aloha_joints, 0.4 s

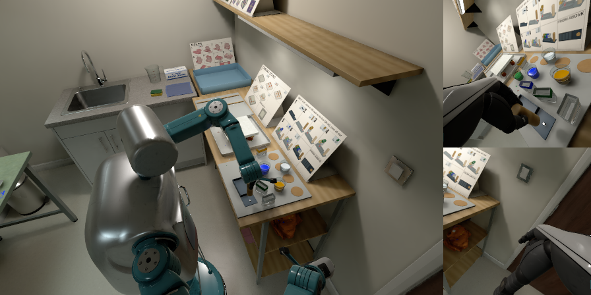R joints 104 73 -109 114 69 -43 55, 494 -293 1027, 0 28 -96, 100 2 0, 71, tips 15 -12 123, 16 105 124, 6 43 74. L joints 114 7 -112 100 94 -103 162, 428 90 1045, 0 0 -100, -26 -96 0, 19, tips 15 -29 124, 20 -64 125, 3 -63 125. Torso joints 354. Base. Camera 183 -503 1832, 16 73 -66, 96 -26 -6
[1.981, 0.124, -1.962, 1.753, 1.641, -1.802, 2.832, 0.20, 0.015, -0.029, 0.124, 0.020, -0.064, 0.125, 0.003, -0.063, 0.125, 1.823, 1.277, -1.906, 1.998, 1.213, -0.744, 0.953, 0.74, 0.015, -0.012, 0.123, 0.016, 0.105, 0.124, 0.006, 0.043, 0.074, 0.354, 0.000, 0.000, 0.000]

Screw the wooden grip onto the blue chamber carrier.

[1.955, 0.118, -1.975, 1.747, 1.628, -1.791, 2.846, 0.05, 0.017, -0.059, 0.112, 0.020, -0.043, 0.117, 0.004, -0.053, 0.121, 1.822, 1.277, -1.907, 1.998, 1.212, -0.744, 0.954, 0.74, 0.015, -0.012, 0.123, 0.016, 0.105, 0.124, 0.006, 0.043, 0.074, 0.354, 0.000, 0.000, 0.000]
